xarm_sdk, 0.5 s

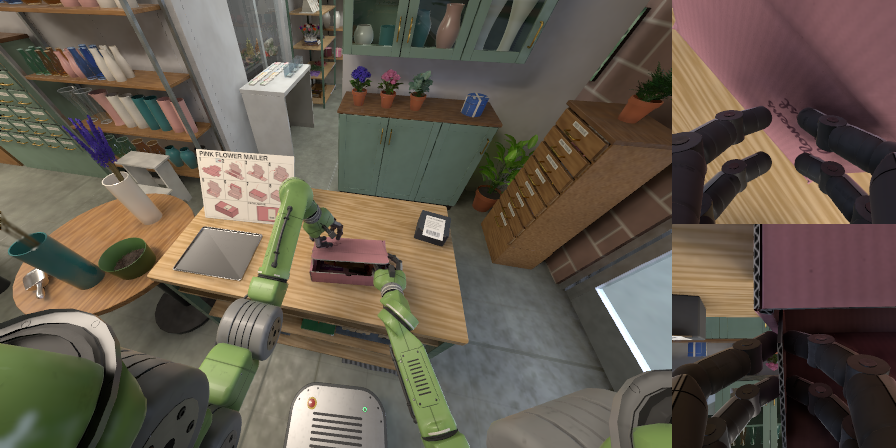R 524 -123 110, 90 0 -43, -1 100 -1, 0, tips 18 -9 146, 18 6 147, -18 7 146, -18 -8 147. L 566 68 163, 20 -31 -93, -65 67 -36, 17, tips 18 16 146, 18 -16 146, -18 -17 146, -18 16 146. Base. Camera 109 7 773, 65 6 -76, 9 -100 0
right.set_servo_cartesian([524.2, -122.8, 109.9, -178.6, 64.7, -178.2])
right.set_gripper_position(0)
right.move_thumb(18.5, -9.0, 146.0)
right.move_index(18.4, 6.3, 147.0)
right.move_middle(-18.4, 7.3, 146.4)
right.move_ring(-18.4, -8.2, 146.8)
left.set_servo_cartesian([565.9, 67.6, 163.0, -158.7, -3.8, -137.5])
left.set_gripper_position(113)
left.move_thumb(18.4, 16.4, 146.2)
left.move_index(18.4, -16.5, 146.2)
left.move_middle(-18.4, -16.5, 146.2)
left.move_ring(-18.4, 16.2, 146.0)
base.move(0.0, 0.0, 0.0)

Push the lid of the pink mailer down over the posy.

right.set_servo_cartesian([528.4, -124.1, 109.7, -178.4, 64.6, -177.6])
right.set_gripper_position(115)
right.move_thumb(18.5, -16.0, 146.1)
right.move_index(18.4, 17.9, 146.1)
right.move_middle(-18.4, 16.7, 146.6)
right.move_ring(-18.4, -16.9, 146.8)
left.set_servo_cartesian([566.5, 67.5, 162.6, -158.7, -3.8, -137.5])
left.set_gripper_position(114)
left.move_thumb(18.4, 16.4, 146.1)
left.move_index(18.4, -15.7, 146.2)
left.move_middle(-18.4, -16.6, 146.1)
left.move_ring(-18.4, 16.3, 146.0)
base.move(0.1, 0.2, 0.0)
